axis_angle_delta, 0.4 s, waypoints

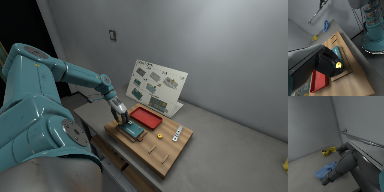R 425 -269 227, 36 77 -53, 92 -38 6, 96, tips 15 -12 123, 21 106 124, 4 106 125. L 299 530 89, 0 0 -100, -41 91 0, 20, tips 16 -29 124, 24 -65 125, 6 -63 125. Base. Head 55 34. Camera 125 72 568, 48 68 -55, 82 -58 0

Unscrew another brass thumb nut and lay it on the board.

right position: 0.0 0.0 0.0
left position: 0.1 0.0 0.1; rotation: 0.00 0.00 -1.00 38.1; gripper: 2.3; thumb: 0.0 0.1 0.0; index: 0.0 -0.2 0.0; middle: 0.0 -0.1 0.0
base: 0.0 0.0 0.0
head: -0.1 0.0
